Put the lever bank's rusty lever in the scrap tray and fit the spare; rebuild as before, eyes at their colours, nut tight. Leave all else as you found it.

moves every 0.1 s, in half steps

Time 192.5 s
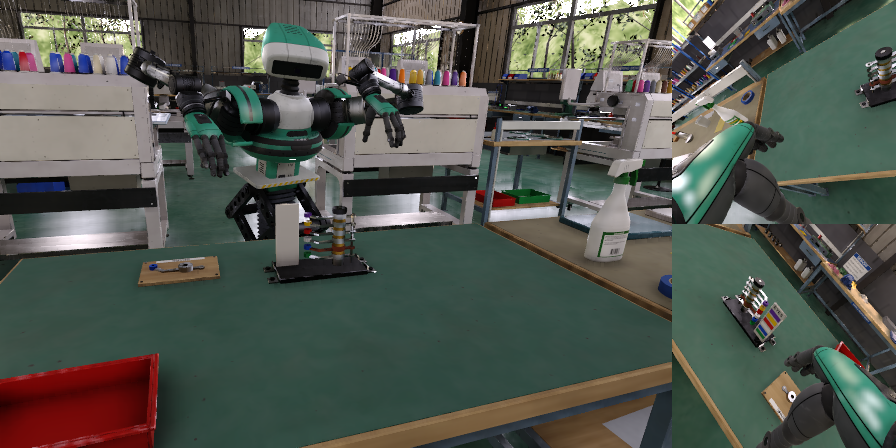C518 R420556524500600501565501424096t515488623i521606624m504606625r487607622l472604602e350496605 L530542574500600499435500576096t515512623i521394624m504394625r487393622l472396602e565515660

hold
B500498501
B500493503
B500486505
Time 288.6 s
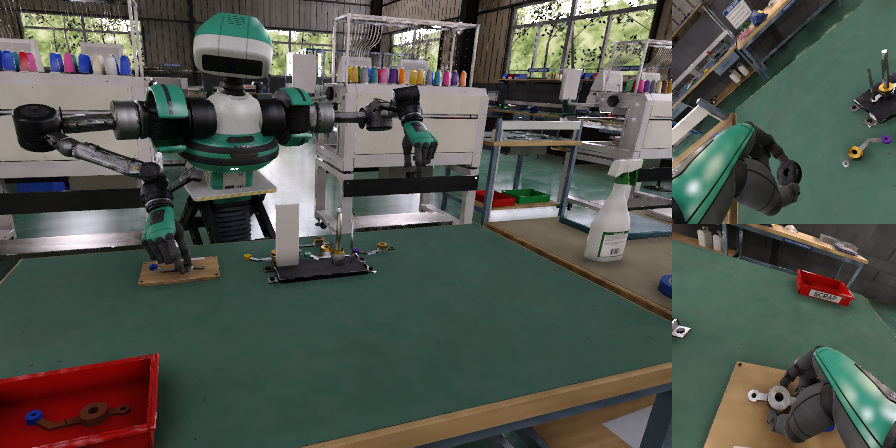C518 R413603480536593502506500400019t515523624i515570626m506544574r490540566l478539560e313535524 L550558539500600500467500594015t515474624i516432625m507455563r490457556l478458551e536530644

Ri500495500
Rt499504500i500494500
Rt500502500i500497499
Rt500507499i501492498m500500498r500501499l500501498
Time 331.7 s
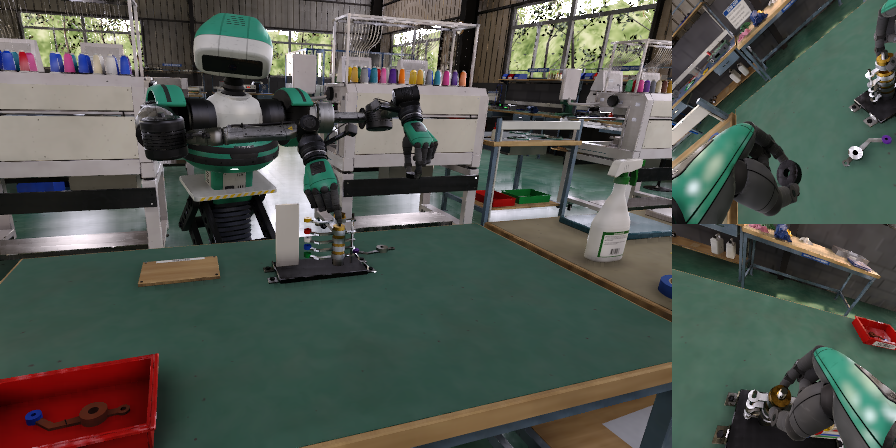C518 R500576492533595501503500400014t515526624i515566625m506545562r490542556l478542551e399535502 L551558539500600500467500594015t515474624i515433625m507455563r490457556l478458551e536530644

R498516500t502511498i502490498
Rt500504499i500497499
R500500500t500499500i500501500
R500494500i500501500
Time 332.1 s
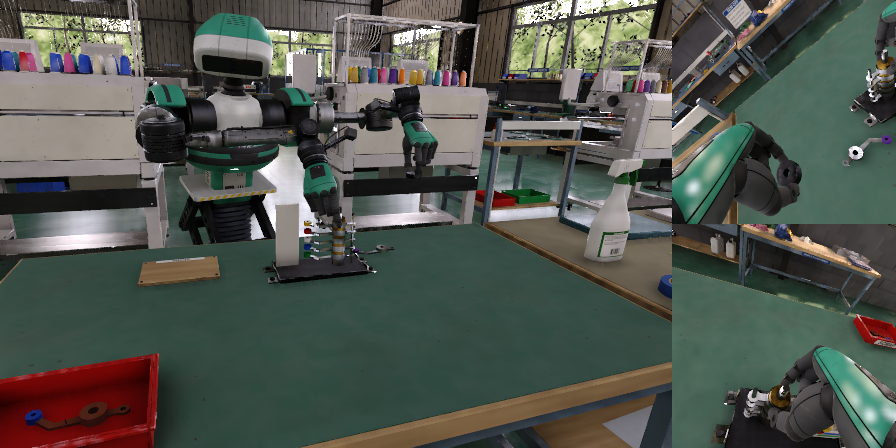C518 R500577492533595501503500400017t515525624i515567625m506545562r490542556l478542551e399537502 L551558539500600500467500594015t515474624i515433625m507455563r490457556l478458551e536530644

R500488500t500499500i500502500
R500460500t500498500i500502500e500476500
R502430502t500494500i500506500m500499502r500499501l500499501e502462500
R509426513500498500500i500506500m500499506r500497503l500500503
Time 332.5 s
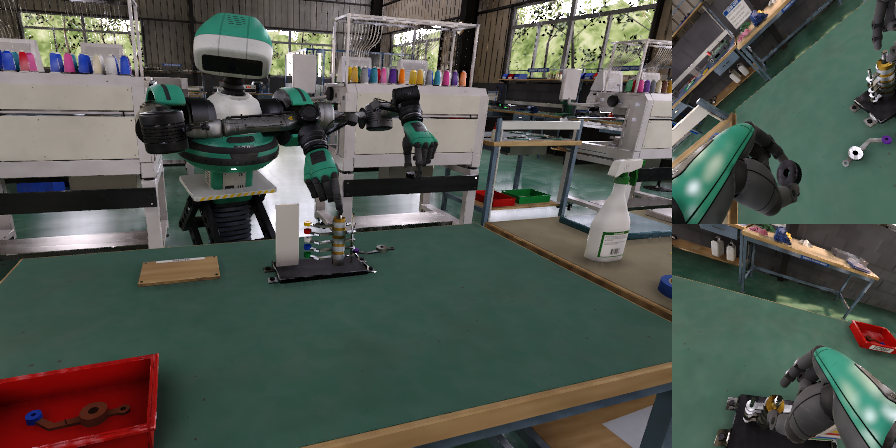C518 R500567493533594501503500400022t515521624i515572625m506544564r490542557l478541552e399532502 L550558539500600500467500594015t515474624i515433625m507455563r490457556l478458551e536530644

R521444523500496500500r500498506l501498505
R544470542500490498500i500502500m500500506l500499503
R563496564500484498500m500500506r500500503l501498504
R574506574500482496500r500500502l501499504e558498533
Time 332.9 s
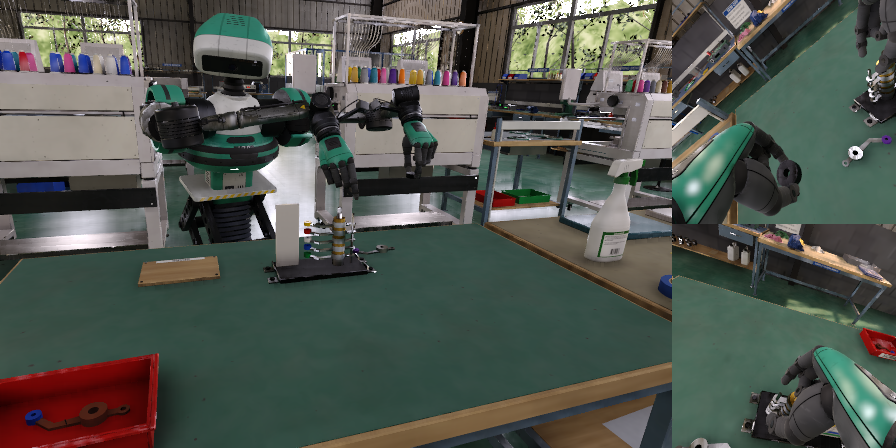C518 R511562504533594504511500401026t515518624i515575625m506544572r490540562l479539557e407530506 L550558539500600500467500594015t515474624i515433625m507455563r490457556l478458551e536530644

R576508574500482496500m500500503r500500502l501499503e558498537
R574516574500480496500r500500502l500500502e556500539
R570530570500480496500r500500502e554496541
R557552555498486496500e540506534
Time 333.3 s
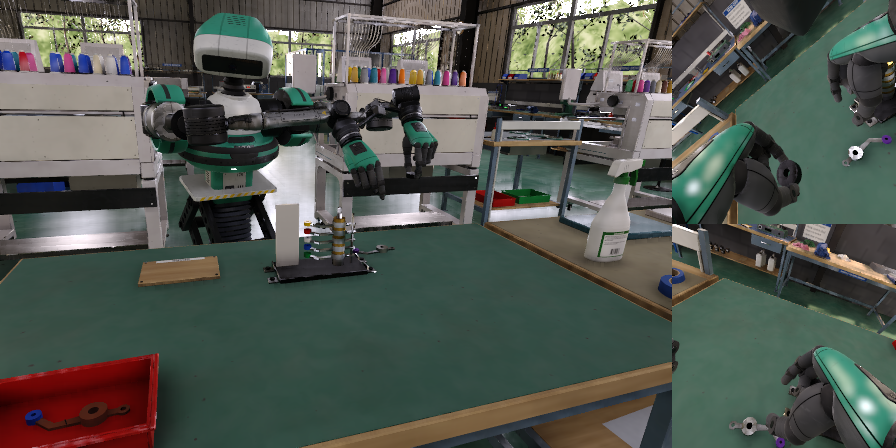C518 R526567519534593509525500403026t515518624i515575625m506544574r490540565l479539560e419529515 L551558539500600500467500594015t515474624i515433625m507455563r490457556l478458551e536530644

R538578540498492498500
R519600521
R508604508
R500600502
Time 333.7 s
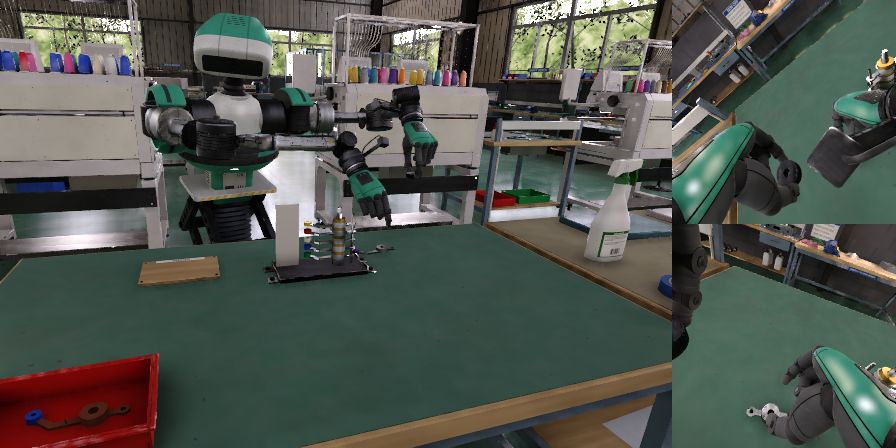C518 R530588524534593510528500404026t515518624i515575625m506544574r490540565l479539560e424538519 L551558539500600500467500594015t515474624i515433625m507455563r490457556l478458551e536530644

R498586500
R498550500e498536506
R498516500
R498500500
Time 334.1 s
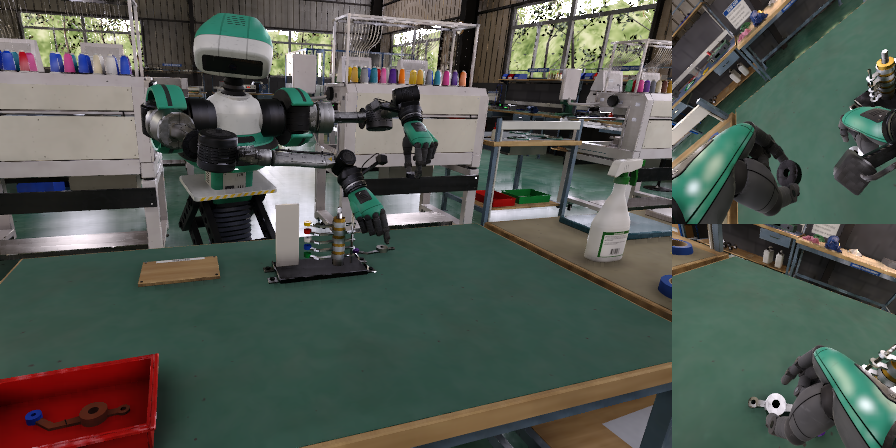C518 R530597523535593510527500404026t515518624i515575625m506544574r490540566l479539560e424545520 L551558539500600500467500594015t515474624i515433625m507455563r490457556l478458551e536530644

hold
R498502500
R498518500500502500500e500518506
R498532500500504500500e499534512
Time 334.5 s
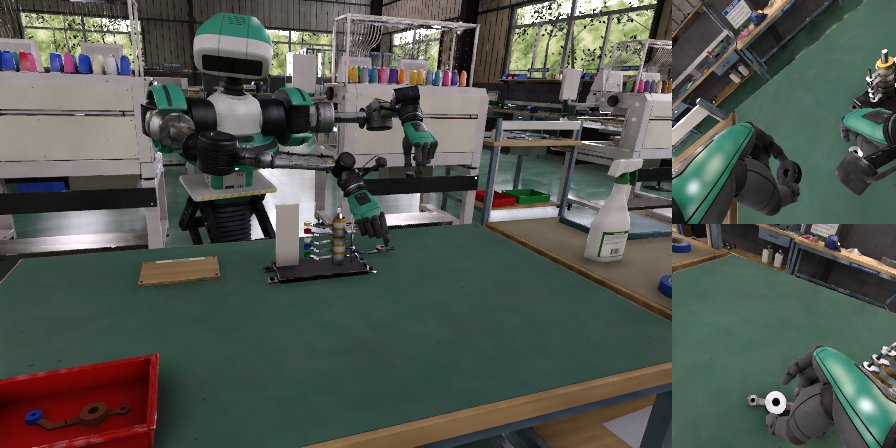C518 R530600523535593509526500404026t515518624i515575625m506544574r490540566l479539560e423546521 L551558539500600500467500594015t515474624i515433625m507455563r490457556l478458551e536530644

R500532502e501530510
R500524502
R500512500
R498502500
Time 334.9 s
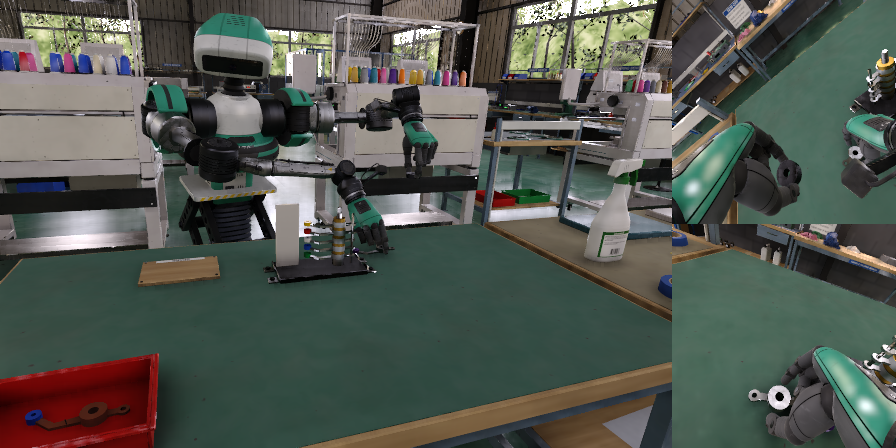C518 R530604523535593509526500403026t515518624i515575625m506544574r490540566l479539560e423551522 L551558539500600500467500594015t515474624i515433625m507455563r490457556l478458551e536530644

hold
Rt500503500i500497500
Rt500505500i500495500
Rt500505500i500495500
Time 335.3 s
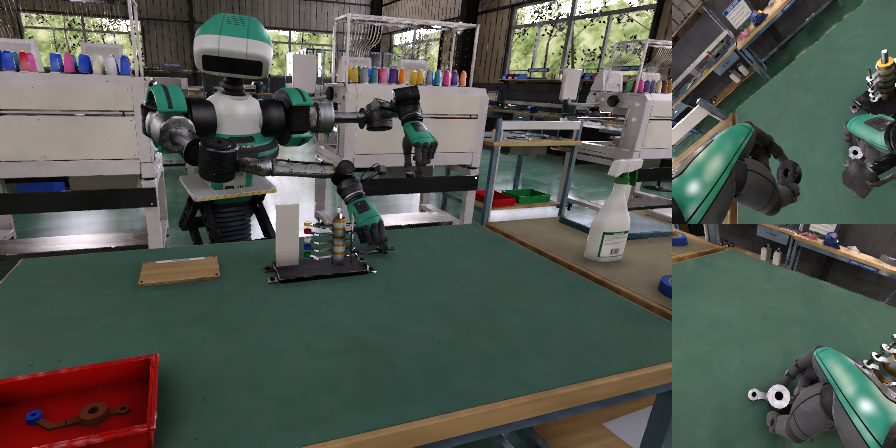C518 R530604523535593509526500403021t515522624i515572625m506544574r490540566l479539560e423551522 L551558539500600500467500594015t515474624i515433625m507455563r490457556l478458551e536530644

Rt500504500i500495500
Rt500504500i500495500
Rt500504500i500495500
Rt500504500i500495500
